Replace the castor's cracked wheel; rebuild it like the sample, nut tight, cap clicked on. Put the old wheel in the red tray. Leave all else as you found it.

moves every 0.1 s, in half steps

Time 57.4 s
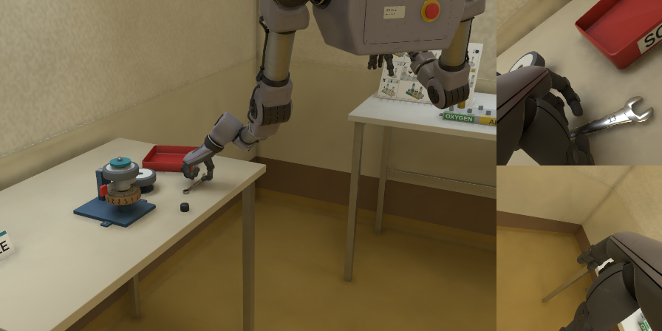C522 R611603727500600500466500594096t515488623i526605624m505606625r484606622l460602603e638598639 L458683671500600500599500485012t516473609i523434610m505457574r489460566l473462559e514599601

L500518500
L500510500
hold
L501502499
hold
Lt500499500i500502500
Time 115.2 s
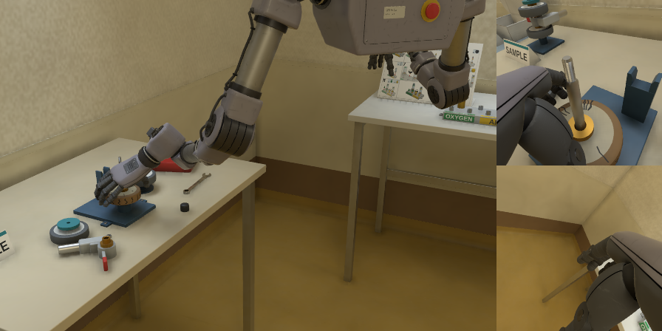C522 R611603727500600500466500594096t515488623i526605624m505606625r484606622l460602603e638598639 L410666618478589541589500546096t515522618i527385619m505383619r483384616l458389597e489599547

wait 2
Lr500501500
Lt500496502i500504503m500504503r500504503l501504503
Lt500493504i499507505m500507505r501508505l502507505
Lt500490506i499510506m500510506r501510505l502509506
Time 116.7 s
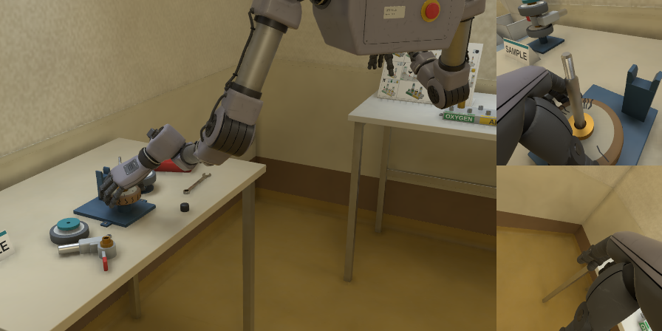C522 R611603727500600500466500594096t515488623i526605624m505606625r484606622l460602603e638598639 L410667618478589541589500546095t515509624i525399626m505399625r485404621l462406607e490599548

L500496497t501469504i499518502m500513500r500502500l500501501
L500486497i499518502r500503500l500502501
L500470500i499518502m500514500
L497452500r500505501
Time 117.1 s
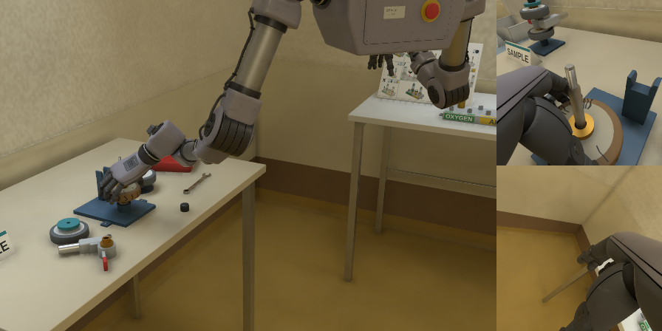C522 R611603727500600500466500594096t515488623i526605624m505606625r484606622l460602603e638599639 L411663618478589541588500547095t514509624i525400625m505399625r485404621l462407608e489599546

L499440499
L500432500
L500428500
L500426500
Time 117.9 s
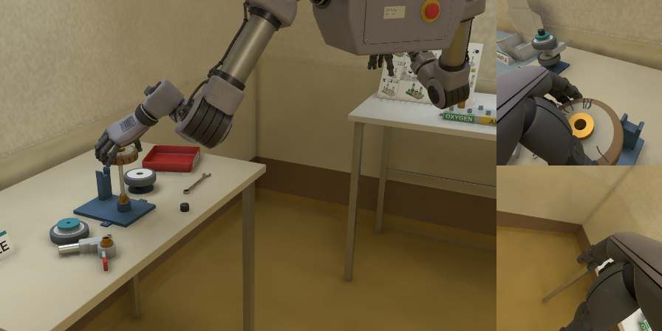C522 R611603727500600500466500594096t515488623i526605624m505606625r484606622l460602603e639598639 L411635618478589541589500547095t515510624i525400625m505400625r485405622l462408608e478589535

L505460521501504499500
L508476541500508500500
L516498568500514500500
L520516586501520501500
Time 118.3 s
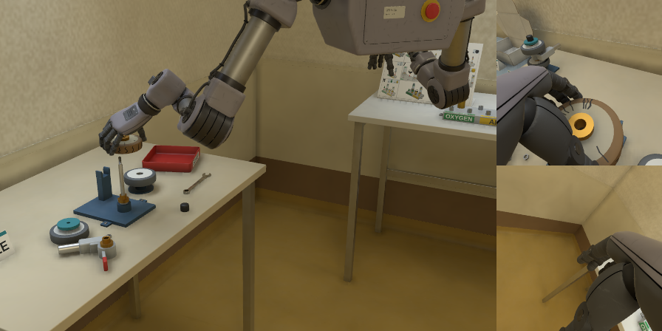C522 R611603727500600500466500594096t515488623i526605624m505606625r484606622l460602603e638598639 L413632628482589543592500540095t514510624i525400625m505400625r485405622l462408608e478592541

L525532596501524501500
L525542596500526500500
L522554590500526500500
L519560582500522500500t503470504i499516502r500503500
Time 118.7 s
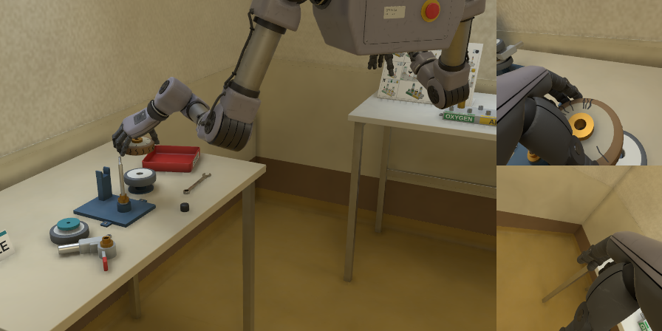C522 R611603727500600500466500594096t515488623i526605624m505606625r484606622l460602603e638599639 L418642647490589545597500523095t515510624i525400625m505400625r485406622l462408608e488601558

L515562559500516500500
L511554535
L503536514501502501500
L500516503
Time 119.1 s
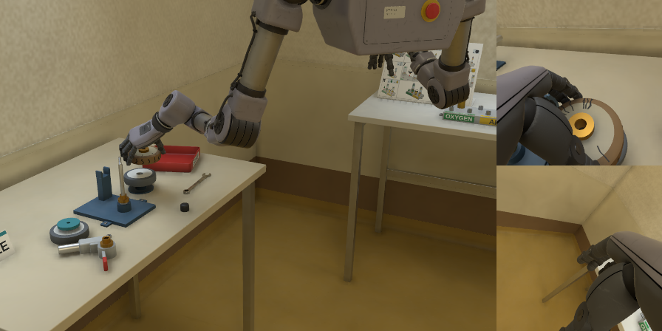C522 R611603727500600500466500594096t515488623i526605624m505606625r484606622l460602603e638598639 L420651654492589546598500517095t516510624i525400625m505400625r485406622l462408608e493603568

hold
hold
B501501498
B506504489
B516508472
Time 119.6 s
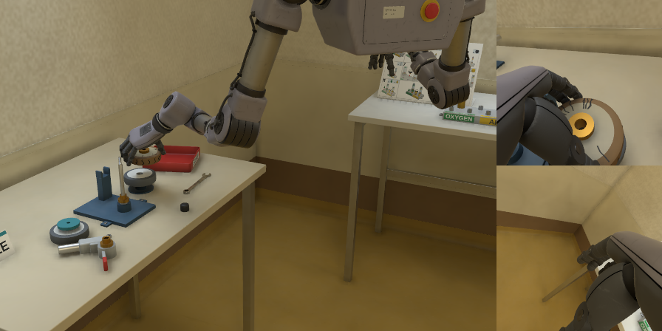C522 R612603727500600500466500594096t515488623i526605624m505606625r484606622l460602603e638598639 L420652655492588546599500517095t516510624i525400625m505400625r485406622l462408608e492603569

Lt501470504i500516503r499503500 B527513454
B535517441
Li500516503r499503500 B538519436
Li500517502r499504500 B537518436
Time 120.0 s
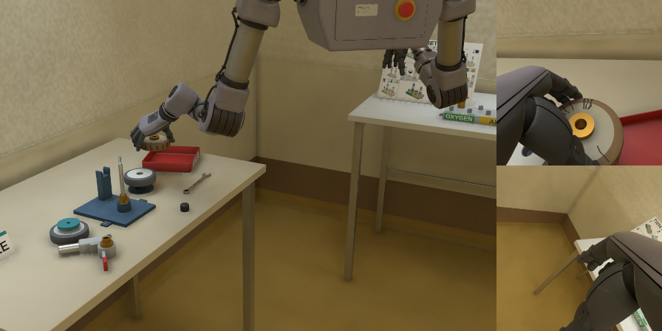C522 R625603730500600500482500598096t515488623i526605624m505606625r484606622l460602603e637598639 L424652690499588547600500501095t515510624i525400625m505400625r485406621l462408608e482603593

Lt501471504i500517502r499504501 B532516444
Li500517502r499504501 B524512457
Li500516502r499503500 B514507476
Li500516502r499502500
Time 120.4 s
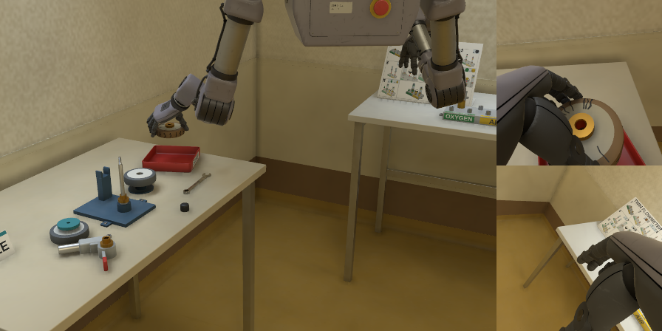C522 R636603731500600500495500600096t515488623i526605624m505606625r484606622l460602603e637598639 L432651717505588546599500488095t515510624i525400625m505400625r485406622l462408608e477603613

Li500516502r499502500
Li500516502r499503500
Lt501471504i500516502r499503500
Li500516502r499503500
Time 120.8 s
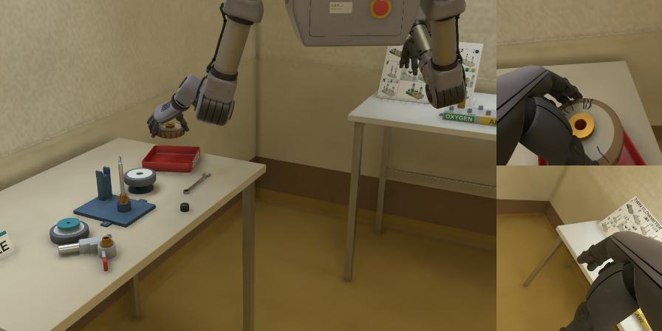C522 R636603731500600500494500600096t515488623i526605624m505606625r484606622l460602603e637598639 L432652716505588546599500488095t515510624i525400625m505400625r485406621l462408608e477603613

Li500515502r499503500
Li500515502r499503501
Li500515502r499504501
Li500516502r499503500
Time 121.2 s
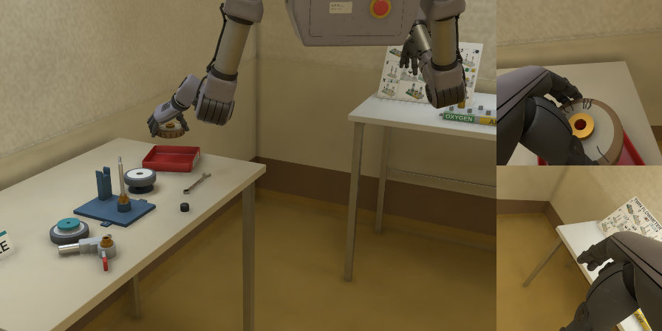C522 R636603731500600500495500600096t515488623i526605624m505606625r484606622l460602603e637598639 L432652716506588546599500488095t515510624i525400625m505400625r485406622l462408608e477603613

Li500516502r499502500
L500502500i500515502r499502500
L500514500i500515502r499503500
L500532500i500515502r499503500
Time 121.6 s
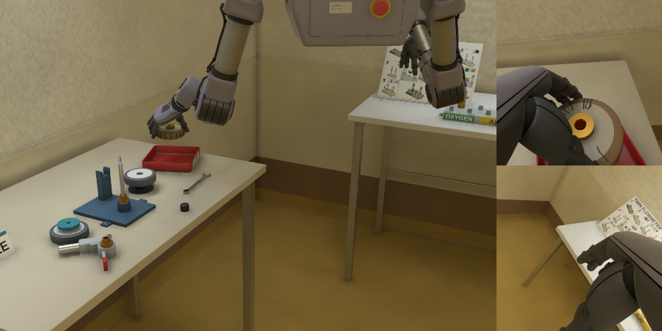C522 R636603731500600500495500600096t515488623i526605624m505606625r484606622l460602603e636598639 L432654717506588546599500488095t515510624i525400625m505400625r485406622l462408608e477603613

L500548500i500516502r499503500
L500556500i500516502r499503500
L500550500i500515502r499503501
L500540500i500515502r499503501
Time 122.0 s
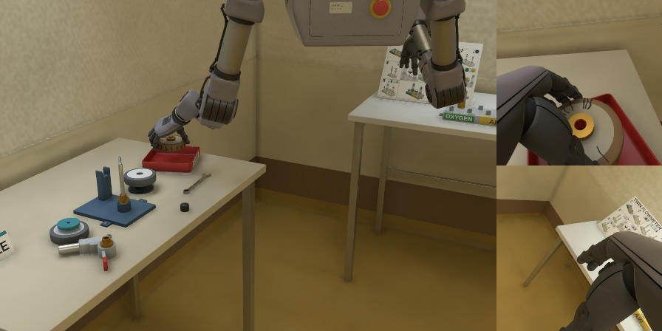C522 R636603731500600500495500600096t515488623i526605624m505606625r484606622l460602603e636598639 L432664716506588546599500488095t515510624i525400625m505400625r485406622l462408608e479603616

L500522500i500515502r499503500
L500508500t501472504i500515503r499502500
Li500515503r499502500
Li500516502r499503500
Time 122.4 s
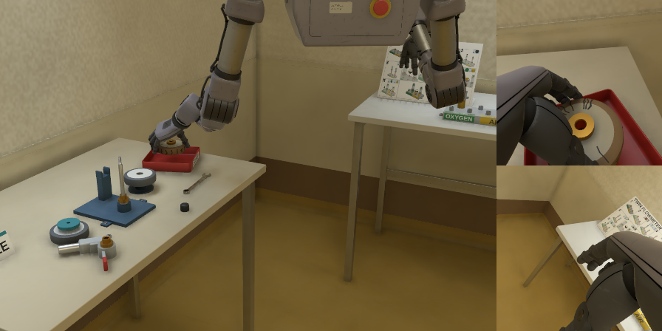C522 R636603731500600500495500600096t515488623i526605624m505606625r484606622l460602603e636598639 L432667716506588546599500488095t515510624i525400626m505400625r485405622l462408608e480603617

L500500500499500501500i500516502r499503500
L503510500496498502500t502472504i500516502r499503500
L506522500494498503500i500516502r499503500
L504532501i500516502m499513501r499503501
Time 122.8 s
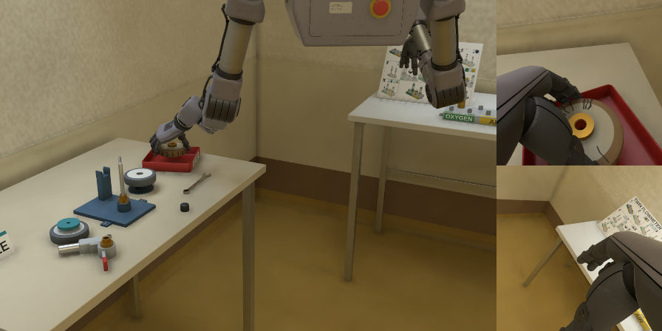C522 R636603731500600500495500600096t515488623i526605624m505606625r484606622l460602603e636598639 L433669716504590544599501489095t515510624i525400625m505400625r485406621l462408608e481603619

L501536499i500516502r499503501
L500530500i501515502r499503500
L500524500i501515502r498502500
L500518500i501515502r498502500
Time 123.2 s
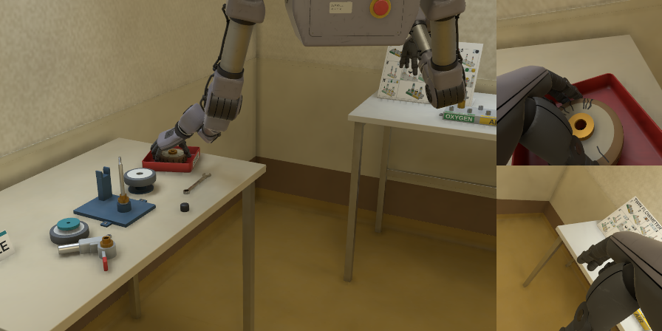C522 R636603731500600500495500600096t515488623i526605624m505606625r484606622l460602603e636598639 L433676716504590544599501489095t515510624i525400625m505400626r485406622l462408608e482603622

L500516500i501516502r498503500
Li501516502r498503500
Li501516502m499513500r498503500
Li501515502m499513500r498503500
Li501515502m499513500r498503500
L500502500t501479504i501512502m500510500r499502500
Lt500493502i500504501m500503500r500501500
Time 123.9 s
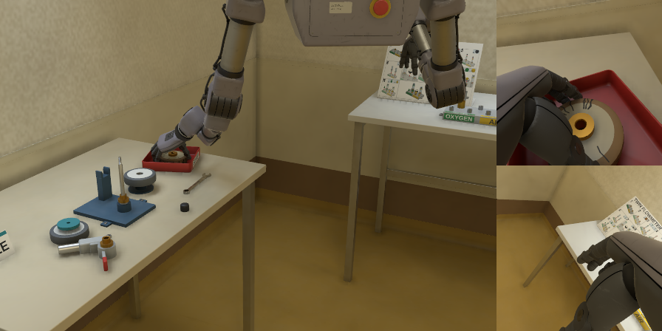C522 R636603731500600500495500600096t515488623i526605624m505606625r484606622l460602603e636598639 L433678717504590544599501489096t515511623i525400625m505400626r485406621l462408608e482602623

Lt499500500i500499500m500499500r500499500
Lt499500500l500499500
Lt500499500i500499500m500499500r500498500
Lt500500499m500499500r500498500l500498499
Lt500502498i500498500m500497500r500496500l499497499
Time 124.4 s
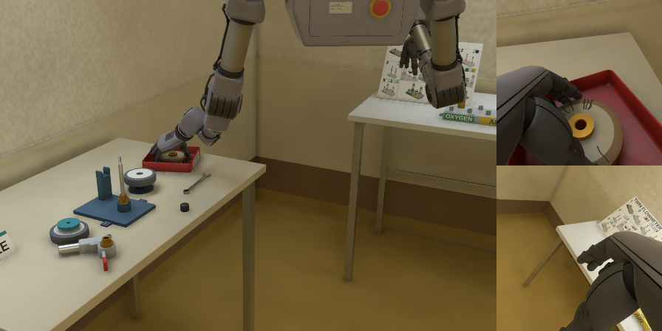C522 R636603731500600500495500600096t515488623i526605624m505606625r484606622l460602603e636598639 L433678717504590544599501489096t515512623i526398625m505398626r485405621l462407607e482602623

Lt500508495i501493498m500492498r499494500l499495498
Lt500507497i501492497m500492498r499490500l499493497
Lt500504499m500494498r499485498l499494497
L500500500t500500501r499485496l499494497
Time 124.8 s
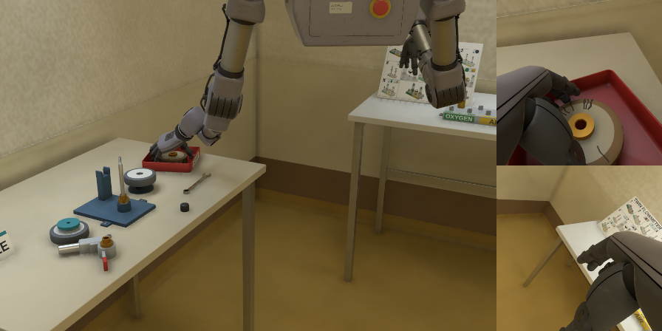C522 R636603731500600500495500600096t515488623i526605624m505606625r484606622l460602603e636598639 L433678716504590544599501489096t515519619i526390622m505390624r484394621l461401605e482602623

L500490500t500498501i500500499m500499499r499489496l499494496
L499478501t500498501r500499499l499496497
L499468499r500503501
L500464500496502502500r500504502
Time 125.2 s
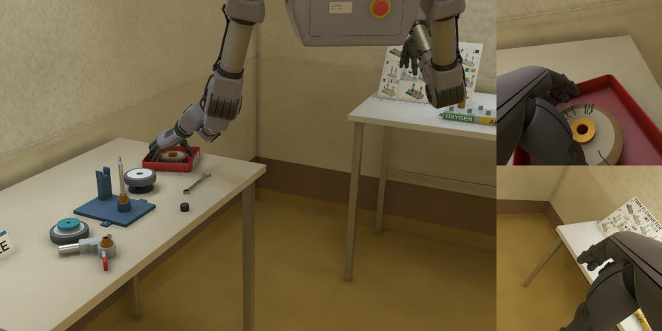C522 R636603731500600500495500600096t515488623i526605624m505606625r484606622l460602603e637598639 L433674716504590544599501489096t515517621i526390622m505389623r483387618l460399604e482603621

L500470503484510502500
L499476504473520505500r500501500
L497480506465528508500r500501500
L499482504461532509500
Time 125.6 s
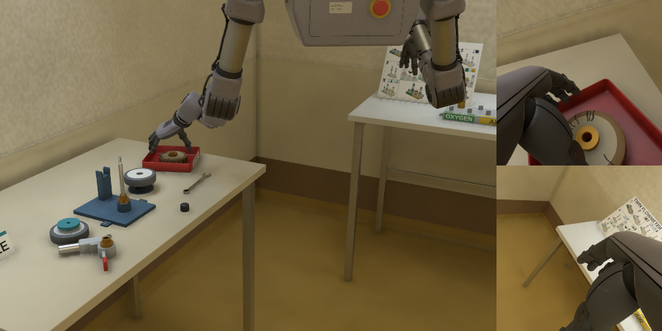C522 R636603731500600500495500600096t515488623i526605624m505606625r484606622l460602603e637598639 L433669716505595532598502479096t515517621i526390621m505389623r483389619l461399604e481602622

L499484504463530512500
L500488503469526512500
L501498499476520510500
L500506500482516507500
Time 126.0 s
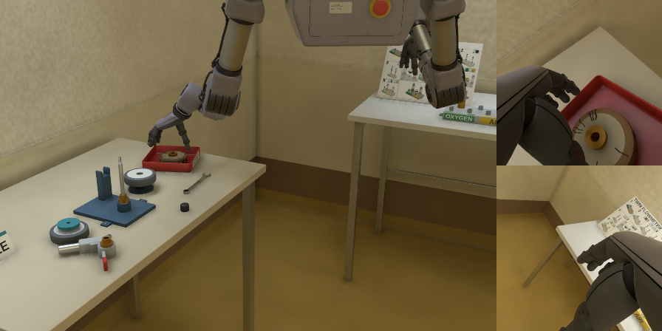C522 R636603731500600500495500600096t515488623i526605624m505606625r484606622l460602603e636598639 L432667716500600505591502458096t515517621i526390621m505389623r483389619l461399604e481601627

L500508500490508504500
hold
hold
L500500500500500500500
Ll499495497
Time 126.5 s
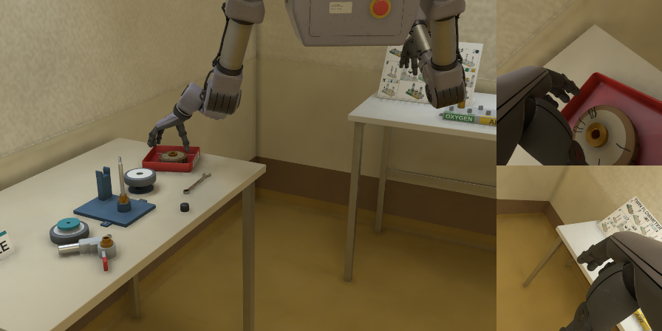C522 R636603731500600500495500600096t515488623i526605624m505606625r484606622l460602603e636598639 L432668716498600501589502455096t515517621i526390621m505389623r483389619l461399604e481600629

Li500500501m500507501r500502500
Lt500498501i500502502m500532497r502522502l500500499
Lt500497502i500504503m500556478r505555489l507535505
Lt500496502i499505502m500554459r505566459l513562487
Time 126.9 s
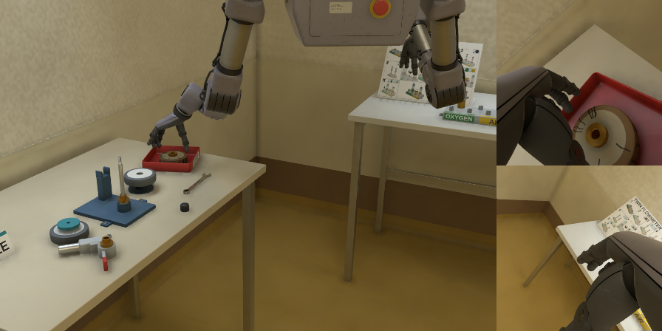C522 R636603731500600500495500600096t515488623i526605624m505606625r484606622l460602603e636598639 L432668716499600501589502455096t515516621i526391623m505410622r485403621l460398603e481600629

Lm500534457r503545448l512559459
Lr501517462l506531455
Ll501506473
Lm500501496r500500494l500499490
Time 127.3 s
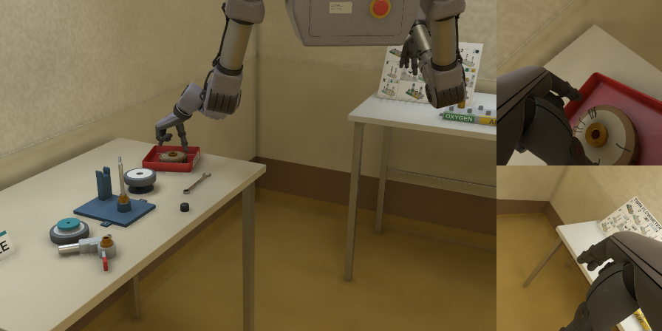C522 R636603731500600500495500600096t515488623i526605624m505606625r484606622l460602603e636598639 L432668716498600501589502455070t515512623i525399626m505456576r489461570l473463564e481600629

Lt500498501i500499500l500499495
L500502500t500495502i500503500
L500504500t500492502i500506500l500500499
L500506500t500490501i499509500
